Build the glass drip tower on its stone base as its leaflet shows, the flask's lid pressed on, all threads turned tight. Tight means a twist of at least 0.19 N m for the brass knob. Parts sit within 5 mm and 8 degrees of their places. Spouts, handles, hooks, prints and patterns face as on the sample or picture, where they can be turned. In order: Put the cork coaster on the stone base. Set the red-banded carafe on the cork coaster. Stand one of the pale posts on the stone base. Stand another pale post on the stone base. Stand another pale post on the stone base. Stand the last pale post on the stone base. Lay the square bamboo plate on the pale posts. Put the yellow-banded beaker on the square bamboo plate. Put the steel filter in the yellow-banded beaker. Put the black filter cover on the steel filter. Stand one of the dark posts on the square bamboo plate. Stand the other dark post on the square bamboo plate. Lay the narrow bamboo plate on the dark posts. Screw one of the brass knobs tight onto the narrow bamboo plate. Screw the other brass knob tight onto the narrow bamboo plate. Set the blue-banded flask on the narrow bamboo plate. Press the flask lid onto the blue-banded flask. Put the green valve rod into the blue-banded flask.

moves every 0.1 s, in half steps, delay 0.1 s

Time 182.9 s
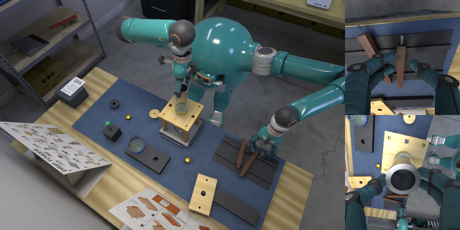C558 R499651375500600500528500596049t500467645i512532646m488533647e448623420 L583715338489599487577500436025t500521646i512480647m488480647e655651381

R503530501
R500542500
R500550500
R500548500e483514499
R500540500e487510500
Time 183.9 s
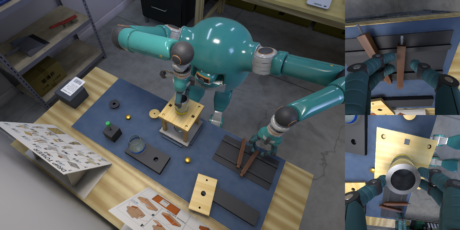C558 R499668375500600501529499596048t500467645i512532646m488533647e443629419 L583715338489599487577500436025t500521646i512480647m488480647e655651381

R500502500
hold
Rt500517496i500487497m500486497
Rt500506499i500495499m500495499
Rt500499500i500501500m500501500
Rt500498500i500502500m500502500
Rt500497500i500503500m500503500
Rt500496500i500504500m500504500
Rt500492500i500508500m500507500
Rt500494500i500506500m500505500
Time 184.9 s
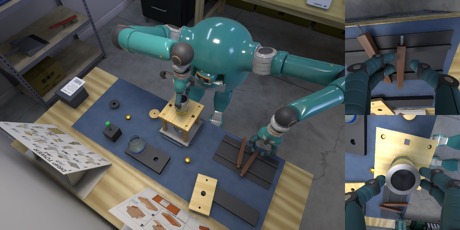C558 R499668375500600501529499596059t500461645i512537646m488538647e443629419 L583715338489599487577500436025t500521646i512480647m488480647e655651381

hold
hold
R500498500
R500486500
R496472501
R472468511
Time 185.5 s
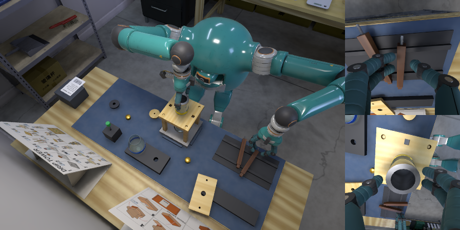C558 R499666375500600501529499596066t500458645i512541646m488541647e443628419 L583715338489599487577500436025t500521646i512480647m488480647e655651381

R444476522i500501500m500501500
R421498530e444508548
R411520536e433518558
R409532536e431528560
R411536536e436532563
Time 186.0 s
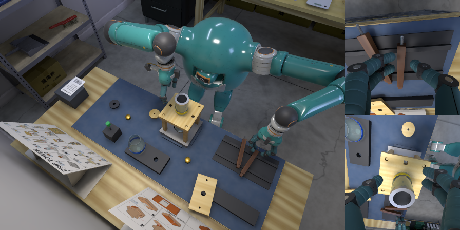C558 R481665382501600501529499596067t500458645i512542646m488542647e428632432 L583715338489599487577500436025t500521646i512480647m488480647e655651381

R411538536e442530567
R411538536
R411538536
R411538536
R411538536499500503500
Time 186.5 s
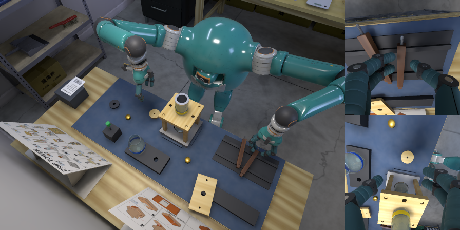C558 R456676392501600501529499596067t500458645i512542646m488542647e414641452 L583715338489599487577500436025t500521646i512480647m488480647e655651381

R411538536
R411538536
R411540536
R413546535
R416552534
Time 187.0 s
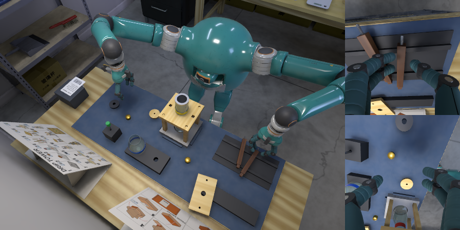C558 R431687402500600500529500596067t500458645i512542646m488542647e409649472 L583715338489599487577500436025t500521646i512480647m488480647e655651381

R424562531
R433570528
R446580522
R458588518
R475584513
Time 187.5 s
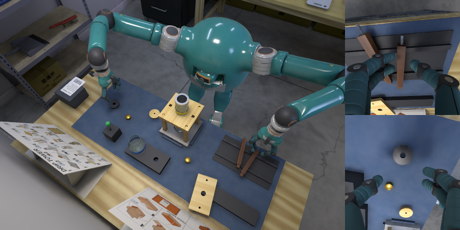C558 R413706409500600500529499596067t500458645i512542646m488542647e408653484 L583715338489599487577500436025t500521646i512480647m488480647e655651381

R489570506
R496540501
hold
hold
hold
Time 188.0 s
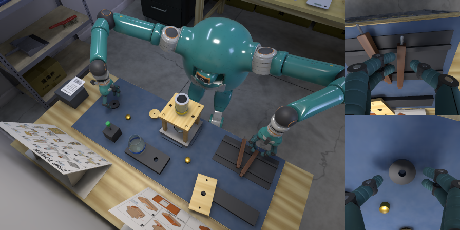C558 R410718410500600500529500596067t500458645i512542646m488542647e408654484 L583715338489599487577500436025t500521646i512480647m488480647e655651381

R502516499498498501500
R501532497
R500532500
R500524500
R500514500
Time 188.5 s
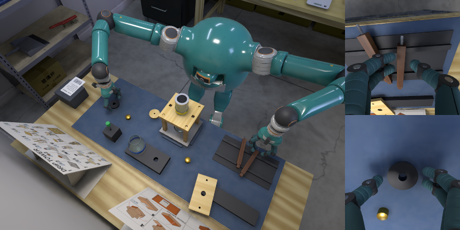C558 R410725410500600499528501596067t500458645i512542646m488542647e408654484 L583715338489599487577500436025t500521646i512480647m488480647e655651381

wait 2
Rt500504500i500496500m500496500
Rt500505500i500495500m500495500
Rt500505500i500495500m500495500
Rt500505500i500495500m500495500
Rt500505500i500495500m500495500
